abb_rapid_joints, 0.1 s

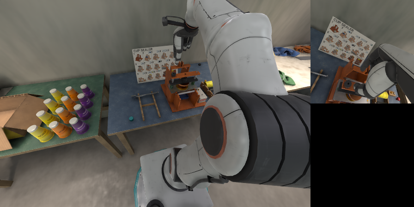R joints 19 -10 95 -14 66 -24, 562 -139 362, 3 -1 -100, 97 -25 4, 26, tips 21 33 177, 22 100 178, 9 61 105, -14 57 94, -31 55 85. Torso joints 336. Base. Head -15 50. Camera 15 136 658, 62 -17 -77, -26 -97 0
MoveAbsJ [19.2,-10.4,95.0,-14.3,66.2,-24.0], vmax, fine, tool0;
g_MoveTo 26.1;
Set_thumb [20.9,33.4,176.6];
Set_index [21.6,100.4,177.9];
Set_middle [8.8,61.3,104.8];
Set_ring [-14.0,57.1,93.9];
Set_little [-30.5,55.3,84.6];
Set_torso [336.1];
Set_base [0.0,0.0,0.0];
Set_head [-15.0,50.1];

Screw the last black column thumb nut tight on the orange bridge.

g_MoveTo 26.0;
Set_thumb [21.1,33.7,176.1];
Set_index [21.5,99.5,177.8];
Set_middle [8.7,61.5,105.2];
Set_ring [-14.0,57.1,94.0];
Set_little [-30.2,55.3,84.7];
Set_base [0.2,-1.4,0.0];
Set_head [-14.9,50.0];
